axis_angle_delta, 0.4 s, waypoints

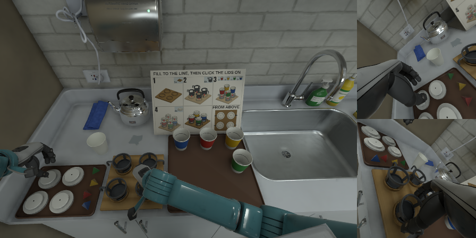R 363 46 65, 0 0 -100, 92 39 0, 78, tips 14 0 125, 24 93 126, 6 93 125. L 447 338 163, 0 0 -100, -100 0 0, 32, tips 15 -23 124, 23 -70 125, 6 -70 125. Base. Head -12 47. Camera 97 -17 676, 67 -14 -73, -21 -98 0

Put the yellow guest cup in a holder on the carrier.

right position: 0.2 -0.4 1.0; gripper: 9.0; thumb: 0.0 -0.5 0.0; index: 0.0 0.6 0.0; middle: 0.0 0.6 0.0
left gripper: 3.2; thumb: 0.0 0.0 0.0; index: 0.0 0.0 0.0; middle: 0.0 0.0 0.0
base: 0.0 0.0 0.0
head: 0.0 -0.1
